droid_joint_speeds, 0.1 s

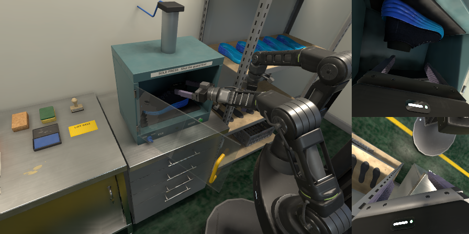R joints -90 35 -139 128 11 64 -54, 273 -399 106, 0 0 -100, 0 100 0, 110. L joints -46 47 8 95 -126 50 124, 601 -261 211, 93 -30 -19, 31 95 0, 96. Torso joints 531. Camera 459 561 740, 14 -74 -66, -96 -26 8

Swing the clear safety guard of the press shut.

[0.00, 0.00, 0.00, 0.00, 0.00, 0.00, 0.00, 0.00, 0.03, -0.71, 0.11, 0.59, 0.47, -0.17, -0.32, 0.13, 0.000]
